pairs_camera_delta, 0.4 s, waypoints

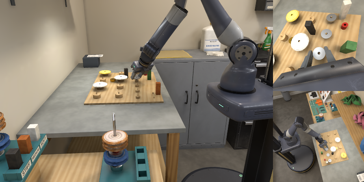R -1 -83 1230, -34 53 78, 84 -21 51, 41. Base. Camera 1302, -2 -93 -36

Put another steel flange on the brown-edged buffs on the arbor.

position x=-6 y=-30 z=-62 rotation rx=+0.4 ry=-3.6 rz=-1.4 grip=-9 | base forward=+0 left=+0 turn_left=+0.0
